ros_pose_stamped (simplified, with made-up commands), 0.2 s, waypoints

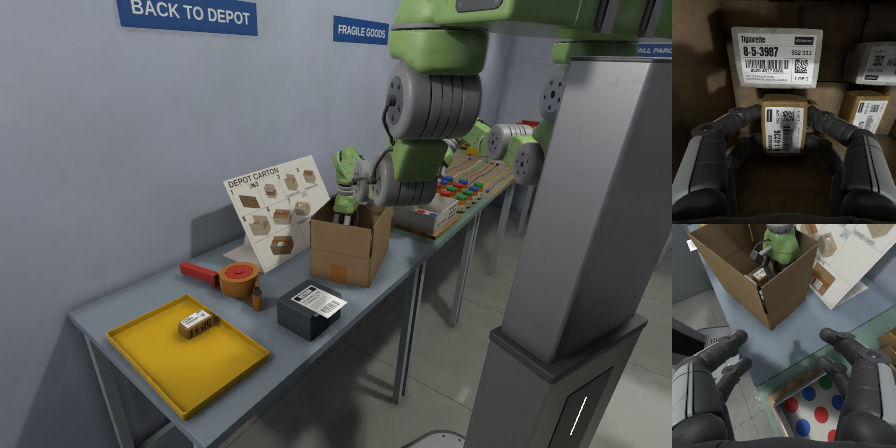R 580 -260 224, 6 71 -70, 100 -9 0, 80, tips 19 -48 147, 18 48 147, -18 48 147, -18 -48 146. L 601 17 63, -1 0 -100, -65 76 1, 45, tips 18 30 146, 18 -30 146, -18 -30 146, -18 30 146. Base. Camera -355 609 614, 79 -46 -41, -49 -87 3
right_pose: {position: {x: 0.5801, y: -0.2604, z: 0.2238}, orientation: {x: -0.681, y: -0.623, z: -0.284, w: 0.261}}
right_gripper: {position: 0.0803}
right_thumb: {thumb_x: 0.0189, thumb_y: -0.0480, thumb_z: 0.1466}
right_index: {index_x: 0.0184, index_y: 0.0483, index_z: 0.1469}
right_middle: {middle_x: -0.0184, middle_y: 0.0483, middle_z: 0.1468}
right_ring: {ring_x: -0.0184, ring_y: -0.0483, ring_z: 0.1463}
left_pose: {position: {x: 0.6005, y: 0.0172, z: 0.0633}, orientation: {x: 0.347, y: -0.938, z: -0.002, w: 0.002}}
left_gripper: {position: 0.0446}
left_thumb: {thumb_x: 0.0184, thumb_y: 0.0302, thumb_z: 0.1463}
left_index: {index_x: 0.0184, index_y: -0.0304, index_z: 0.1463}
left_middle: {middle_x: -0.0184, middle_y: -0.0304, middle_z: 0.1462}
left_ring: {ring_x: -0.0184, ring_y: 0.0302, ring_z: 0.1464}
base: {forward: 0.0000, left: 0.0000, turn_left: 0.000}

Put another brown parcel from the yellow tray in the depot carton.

right_pose: {position: {x: 0.5801, y: -0.2604, z: 0.2248}, orientation: {x: -0.680, y: -0.624, z: -0.284, w: 0.260}}
right_gripper: {position: 0.0799}
right_thumb: {thumb_x: 0.0182, thumb_y: -0.0478, thumb_z: 0.1468}
right_index: {index_x: 0.0184, index_y: 0.0482, index_z: 0.1470}
right_middle: {middle_x: -0.0184, middle_y: 0.0480, middle_z: 0.1469}
right_ring: {ring_x: -0.0184, ring_y: -0.0481, ring_z: 0.1469}
left_pose: {position: {x: 0.6010, y: 0.0191, z: 0.0605}, orientation: {x: 0.348, y: -0.937, z: 0.000, w: -0.001}}
left_gripper: {position: 0.0296}
left_thumb: {thumb_x: 0.0184, thumb_y: 0.0218, thumb_z: 0.1444}
left_index: {index_x: 0.0184, index_y: -0.0176, index_z: 0.1433}
left_middle: {middle_x: -0.0184, middle_y: -0.0179, middle_z: 0.1437}
left_ring: {ring_x: -0.0184, ring_y: 0.0168, ring_z: 0.1436}
